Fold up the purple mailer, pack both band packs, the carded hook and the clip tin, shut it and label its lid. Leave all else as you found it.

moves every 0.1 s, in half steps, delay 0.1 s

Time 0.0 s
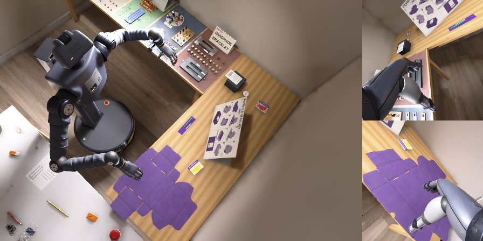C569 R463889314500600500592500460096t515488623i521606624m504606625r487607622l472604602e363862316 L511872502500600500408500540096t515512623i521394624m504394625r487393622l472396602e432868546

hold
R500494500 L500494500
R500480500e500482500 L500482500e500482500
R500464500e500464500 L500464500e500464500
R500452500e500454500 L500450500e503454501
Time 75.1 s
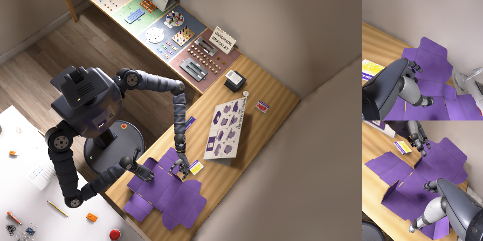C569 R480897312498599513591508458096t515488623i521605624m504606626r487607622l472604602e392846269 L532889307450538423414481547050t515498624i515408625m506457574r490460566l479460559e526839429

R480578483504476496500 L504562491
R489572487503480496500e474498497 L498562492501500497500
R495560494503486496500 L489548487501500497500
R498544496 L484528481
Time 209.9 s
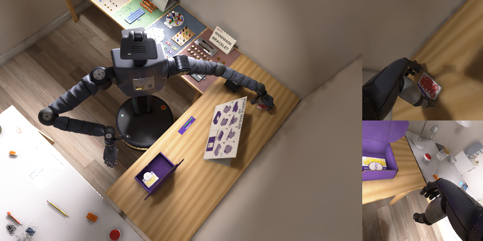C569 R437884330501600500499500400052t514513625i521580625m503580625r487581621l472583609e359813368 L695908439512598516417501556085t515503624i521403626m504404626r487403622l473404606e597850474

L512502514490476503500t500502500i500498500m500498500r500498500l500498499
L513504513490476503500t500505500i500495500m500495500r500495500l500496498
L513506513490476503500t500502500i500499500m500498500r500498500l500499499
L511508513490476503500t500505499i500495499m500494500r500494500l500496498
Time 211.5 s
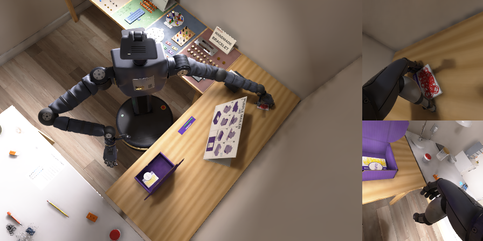C569 R436884330501600500499500400052t514513625i521580625m503580625r487581621l472583609e359813368 L699917444504600504403502522096t515512623i521394624m504394625r487394622l472395602e599851465

Lt501498501i500501501m500502500r500501500l500501501
Lt501497501m500501500r500502500l500502501
Lt501491502i500504501m500503500
Lt500486503i500507502m500505500
Lt500485503i500508502m500507500r500503500l500502501
Lt500487503i500507502m500506501
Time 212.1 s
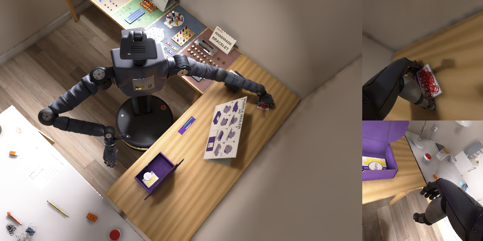C569 R436884330501600500499500400052t514513625i521580625m503580625r487581621l472583609e359813368 L699917444503600505403502522093t515507624i521400626m504398625r487396622l472398603e599850465

Lt501490502i500504501r500508500l500506503
Lt501498500i500500499m501500500
Lt501494501i500503500m500501500
Lt501489502i500505501m500501500r501500500
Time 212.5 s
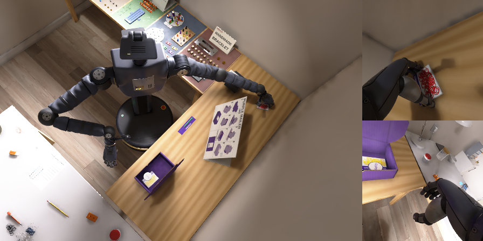C569 R436884330501600500499500400052t514513625i521580625m503580625r487581621l472583609e359813368 L699917444503600505403502522089t515505625i521402626m504401626r487403622l472403606e599850465

hold
Lt501488502i500505501m500502500l500501501
hold
Lr499500500
Lm500502500
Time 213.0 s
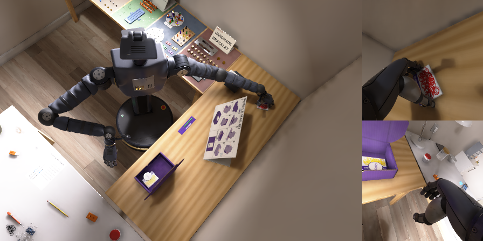C569 R436884330501600500499500400052t514513625i521580625m503580625r487581621l472583609e359813368 L699917444503600505403502522087t515505625i521402626m504402626r488402622l472405607e599850465

hold
Lr500501500
hold
L501498502
L501486502
L502470499
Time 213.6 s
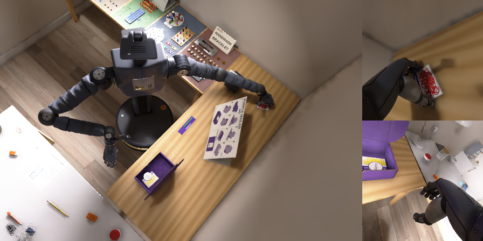C569 R437884330501600500499500400052t514513625i521580625m503580625r487581621l472583609e359813368 L699916444503600505403502522087t515504625i521402626m504402625r487402622l472405607e599850466

L500458500
L500446500
L500436500
L500430500
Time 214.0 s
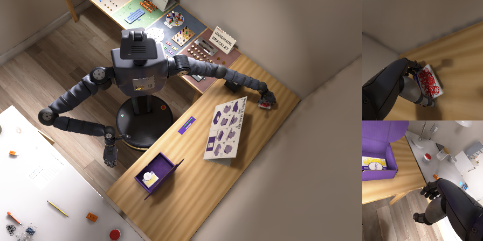C569 R437884330501600500499500400052t514513625i521580625m503580625r487581621l472583609e359813368 L699905444503600505403502522087t515503625i521402626m504402625r487402622l472405607e599848472

L500432500t499491501i499506501
L500452500
hold
hold
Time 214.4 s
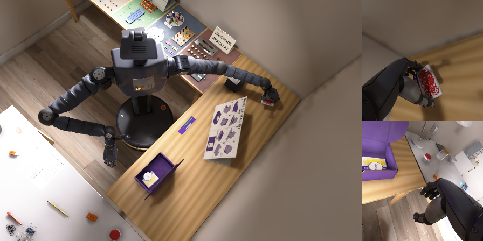C569 R436884330501600500499500400052t514513625i521580625m503580625r487581621l472583609e359813368 L699895444503600505403502522087t515503625i520402626m504402625r487402622l472405607e599846475

hold
hold
L500498500
hold
R500500500 L499498498
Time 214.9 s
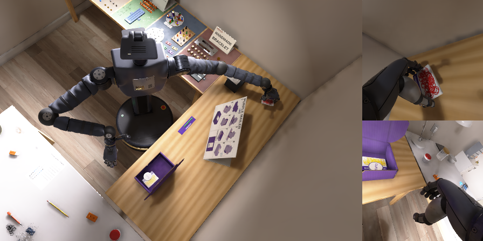C569 R437884330501600500499500400052t514513625i521580625m503580625r487581621l472583609e359813368 L699895444503600505403502522087t514503625i520402626m504402625r487402622l472405607e599846475

hold
hold
L457492508487504502500
L413482519476506505500
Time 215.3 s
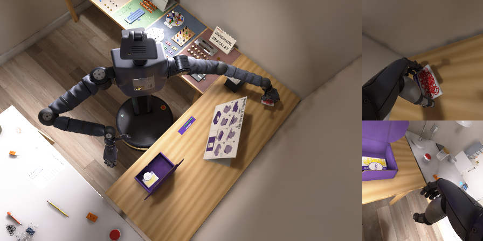C569 R437884330501600500499500400052t514513625i521580625m503580625r487581621l472583609e359813368 L699895443503600504403502523087t514503625i520402626m504402625r487402622l472405607e597848478

L393476532474508506500
L393472532477508507500
L395476531482508509500
L395478528487508511500
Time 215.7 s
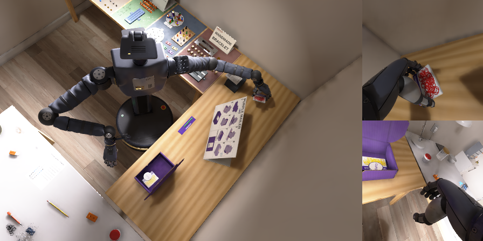C569 R436884330501600500499500400052t514513625i521580625m503580625r487581621l472583609e359813368 L676890449499599486404503528087t514503625i520402626m504402625r487402622l472405607e579859494

L395478528495508512500
L395476531500510513500e438504551
L396476530504510513500
L395478528509510513500
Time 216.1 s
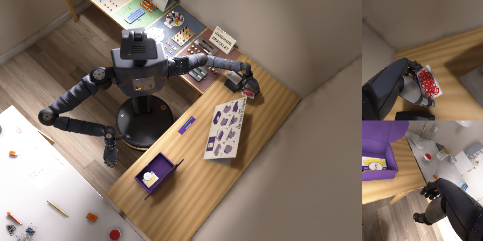C569 R437884330501600500499500400052t514513625i521580625m503580625r487581621l472583609e359813368 L654885455491598483406497533087t514503625i520402626m504402625r487402622l472405607e566861504

L395480523513510513500
L394480522514510515500
L394480515517512516500
L391484510517514516500
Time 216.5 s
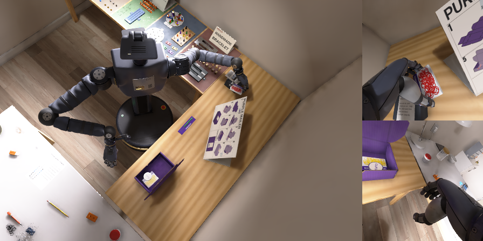C569 R437884330501600500499500400052t514513625i521580625m503580625r487581621l472583609e359813368 L632880460481598494409485539087t514503625i520402626m504402625r487402622l472405607e555859512

L392488503520514517500
L394492493520514521500
L396498476517514525500
L400504461515514526500
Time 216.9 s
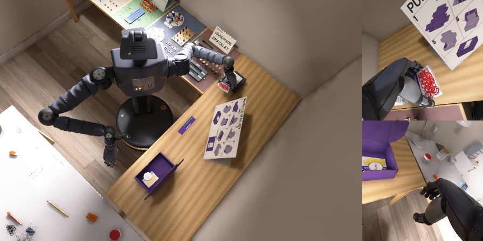C569 R437884330501600500499500400052t514513625i521580625m503580625r487581621l472583609e359813368 L609878460469595510416468544087t514503625i520402626m504402625r487402622l472405607e550855517

L410510442511512526500
L420516426507510528500
L431520416503506528500e561504469
L440520412502504526500e572486475
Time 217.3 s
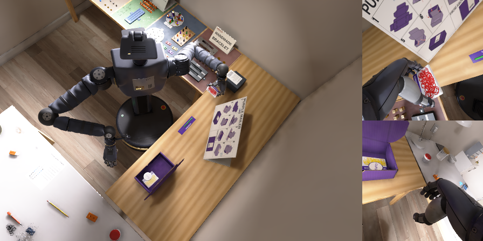C569 R437884330501600500499500400052t514513625i521580625m503580625r487581621l472583609e359813368 L590880447453586519428450548087t514503625i520402626m504402625r487402622l472405607e559856513

L444520407500504522500e578486463
L450518404500502518500e578496450
L452514401498502514500e586484443
L452510399499502512500e588478435
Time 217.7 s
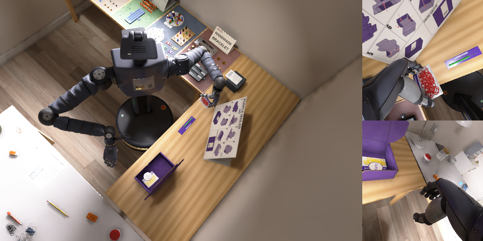C569 R437884330501600500499500400052t514513625i521580625m503580625r487581621l472583609e359813368 L578884428441578521437440549087t514503625i520402626m504402625r487402622l472405607e576852504

L450508400498502510500e581484421
L448506401496504504500
L446504402496506500500
L444502403495508498500
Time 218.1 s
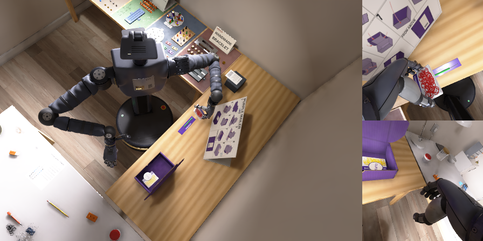C569 R437884330501600500499500400052t514513625i521580625m503580625r487581621l472583609e359813368 L567886407438575523442437551087t514503625i520402626m504402625r487402622l472405607e593849485

L443502405490510494500e539506391
L442502411488510490500t500492501i501506501m501503500r499502500e509538393
L434502412486512489500
L427502413484516486500
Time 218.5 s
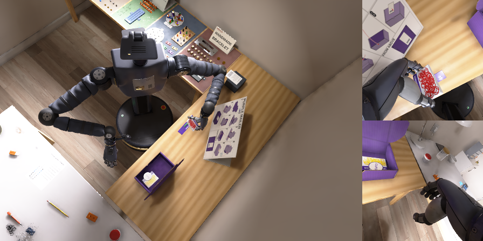C569 R437884330501600500499500400052t514513625i521580625m503580625r487581621l472583609e359813368 L555887387444580523443443559087t514504625i521402626m504402625r487402622l472405607e597854461

L422502416480518483500t500490501i500506501r500502500l500501500
L421500419479518481500
L420502421478518479500
L420504421478516478500
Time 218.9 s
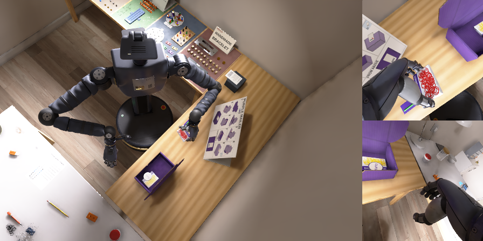C569 R437884330501600500499500400052t514513625i521580625m503580625r487581621l472583609e359813368 L539888369458589518445459573086t514504625i521403626m505402625r487403621l472406607e587865438

L420504421478514478500
L421504423479512477500
L425504421483506475500
L427504418487500473500
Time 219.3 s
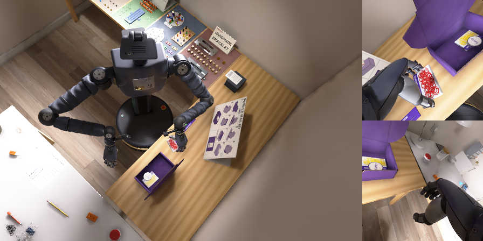C569 R437884330501600500499500400052t514513625i521580625m503580625r487581621l472583609e359813368 L523889352476597508448480583086t514504625i521403626m505402625r487403621l472406607e573869418

L430504414491496473500
L431506412494492474500
L435506410495488473500
L439504414498486474500e405462418
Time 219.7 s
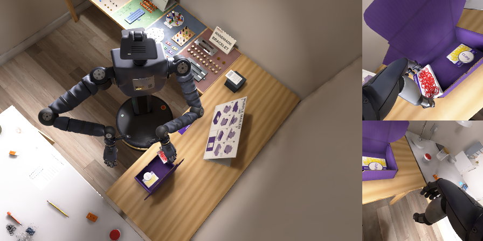C569 R437884330501600500499500400052t514513625i521580625m503580625r487581621l472583609e359813368 L509890333495600502442496582086t514504625i521403626m505402625r487403621l472406607e554866399

L461502444498490483500
L485500479
hold
Li499506501r501502500
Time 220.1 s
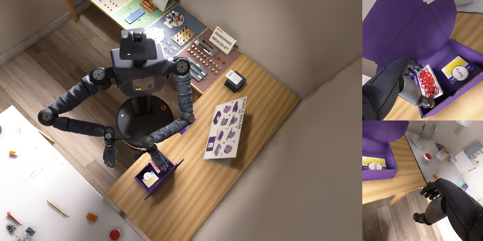C569 R436884330501600500499500400052t514513625i521580625m503580625r487581621l472583609e359813368 L502891323506600501438503578086t514504625i521403626m505402625r487403621l472406607e545862392

hold
hold
L500502500
L500504500
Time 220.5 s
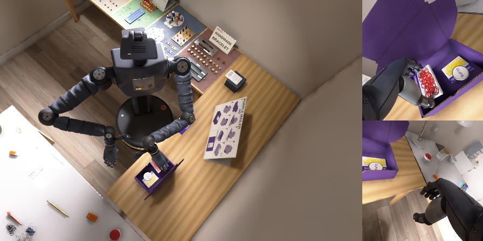C569 R437884330501600500499500400052t514513625i521580625m503580625r487581621l472583609e359813368 L502891323506600501438503578086t514504625i521403626m505402625r487403621l472406607e545863392

hold
hold
hold
L509526491500496500500
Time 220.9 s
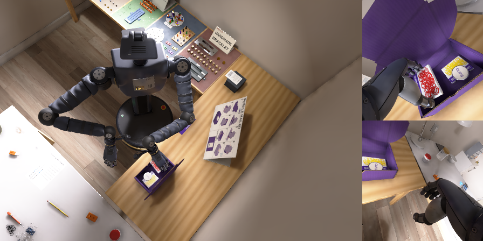C569 R437884330501600500499500400052t514513625i521580625m503580625r487581621l472583609e359813368 L503891323505600501438503578086t514504625i521403626m505402625r487403621l472406607e545863392

L518554482500494500500t501490502m499503501r500503501
L515570486
L505570493500498500500
L500568500500498500500m500502500r501501500
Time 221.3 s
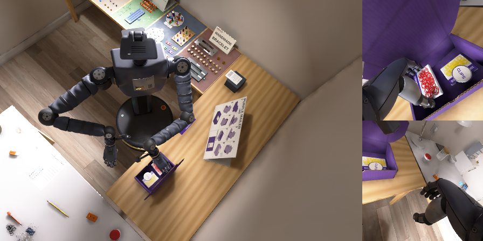C569 R437884330501600500499500400052t514513625i521580625m503580625r487581621l472583609e359813368 L505903320505600502436502577086t515504625i521403626m504402626r487404622l472406607e544866395

L498562501
L500550500
L502534499t500493501i500505501l500501501e499504503
L501518502t500498500i500502500m500501500r500501500l500500501
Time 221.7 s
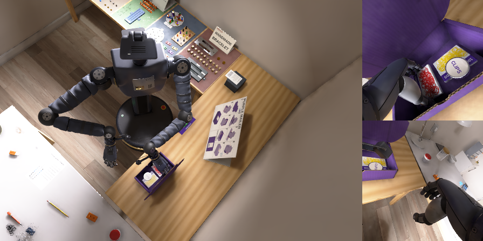C569 R437884330501600500499500400052t514513625i521580625m503580625r487581621l472583609e359813368 L505915320505600502435502576086t515504625i521403626m504402626r488403622l472406607e543868397

Lt500501500i500499500m500499500r500499500l500499500
L500500500t500502500i500498500m500497500r500498500l500498499
Lr500497500
Li500499500
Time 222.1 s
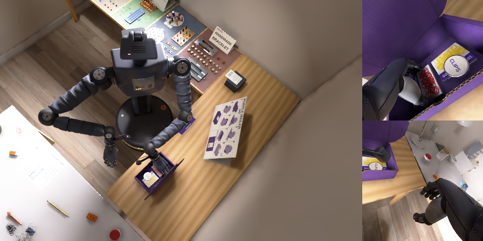C569 R437884330501600500499500400052t514513625i521580625m503580625r487581621l472583609e359813368 L505916320506600502435502576091t515506625i521401626m504401626r488402622l472405607e543868397

Lr500499500
hold
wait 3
L500494500
L500484500
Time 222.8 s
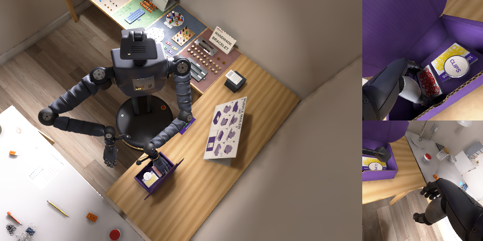C569 R437884330501600500499500400052t514513625i521580625m503580625r487581621l472583609e359813368 L505916320505600502435502576092t515507625i521400626m504400626r488401622l473406607e543868397

L500460500i500499500r500497500l500496498
L501438502t500501500m500499500l500492496
L500426500i500499500
L501426502t500501500i500499500
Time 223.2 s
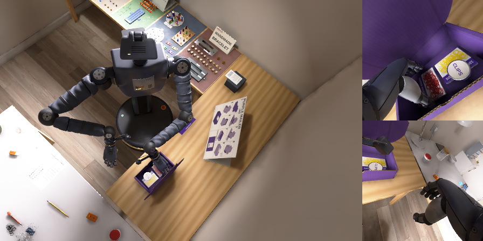C569 R437884330501600500499500400052t514513625i521580625m503580625r487581621l472583609e359813368 L505906320505600501435503576093t515507625i521399626m504399626r488398622l473402606e544866395

L496426511t500501500m500499500e509478482
L498432528
L521450555m500499499
L548472579501500502500l499499500
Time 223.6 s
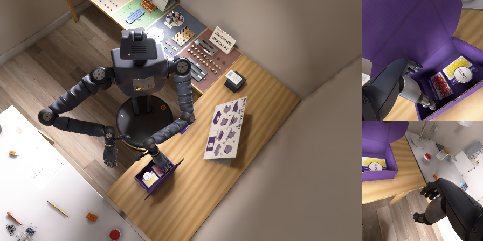C569 R436884330501600500499500400052t514513625i521580625m503580625r487581621l472583609e359813368 L505891324505600501435503576095t515508624i521398625m504398626r488398622l473399604e548864394

L566488588500500504500
L575498588500502504500
L580504583500502504500e589512574
L581508580e590502580
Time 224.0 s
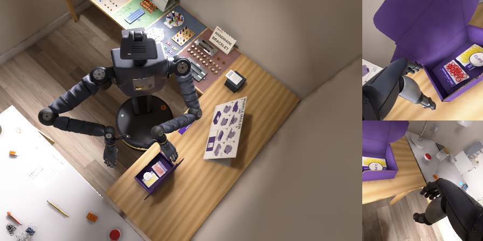C569 R437884330501600500499500400052t514513625i521580625m503580625r487581621l472583609e359813368 L519889342503600500436501577095t515508624i521398625m504398625r488398622l472398604e566868408

L583512577499502503500e588496590
L578514571500502504500e580490592
L549510545
hold
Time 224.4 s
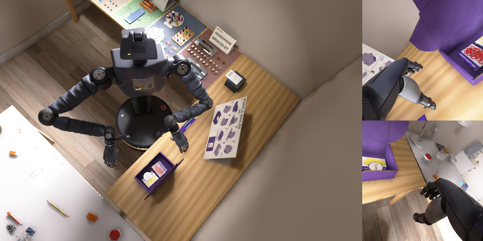C569 R437884330501600500499500400052t514513625i521580625m503580625r487581621l472583609e359813368 L535891358500600500437500577095t515508624i521398625m504398625r488398622l472398604e581867425

hold
hold
R500498500 L500498500
R501488502e500488500 L503490501e500490500
